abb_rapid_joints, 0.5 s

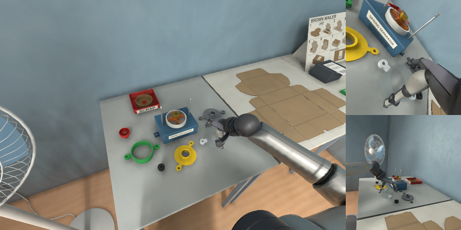R joints 139 110 35 124 -122 -58 26, 415 -335 31, 0 0 -100, 100 0 0, 81, tips 13 -15 101, 18 94 101, 3 93 104, -10 94 100. Torso joints 628. Base. Head -22 48. Camera 123 -32 580, 62 -26 -74, -38 -92 0
MoveAbsJ [139.4,110.1,34.6,124.1,-122.3,-57.8,25.8], vmax, fine, tool0;
g_MoveTo 80.6;
Set_thumb [12.9,-15.0,101.3];
Set_index [17.5,94.0,101.2];
Set_middle [3.4,93.1,103.5];
Set_ring [-10.3,94.5,100.1];
Set_torso [628.4];
Set_base [0.0,0.0,0.0];
Set_head [-22.4,47.7];

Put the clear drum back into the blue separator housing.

g_MoveTo 72.7;
Set_thumb [12.8,-11.5,103.2];
Set_index [17.5,90.8,104.1];
Set_middle [3.4,83.8,105.2];
Set_ring [-10.3,83.1,101.8];
Set_base [-0.1,0.0,0.0];
Set_head [-22.2,47.7];
